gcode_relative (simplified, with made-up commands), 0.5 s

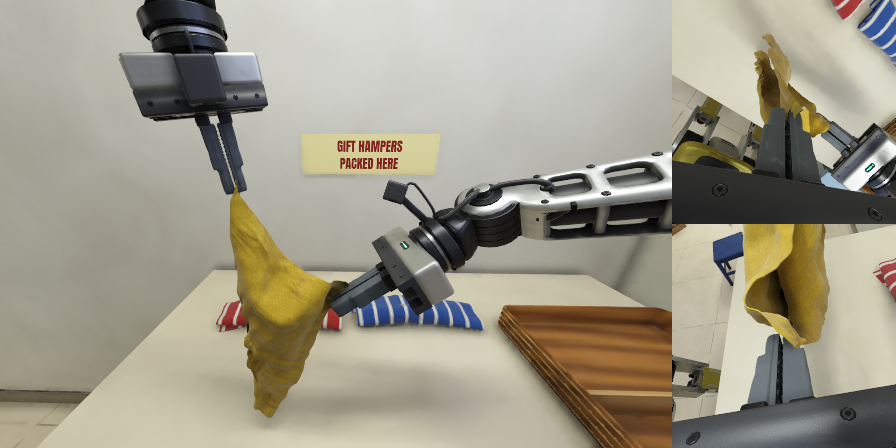R 372 -8 251, -8 83 -55, 100 8 -2, 2. L 398 120 403, 4 -13 -99, 43 -89 14, 2. Base. Head 0 20. Camera 133 0 448, 94 0 -34, 0 -100 0

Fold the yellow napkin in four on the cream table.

T1 G91 G1 X4.1 Y0.6 Z22.0 A-8.6 B-2.2 C-4.8 S0.0
T2 G91 G1 X0.4 Y24.0 Z-4.7 A-2.0 B0.9 C14.4 S0.0
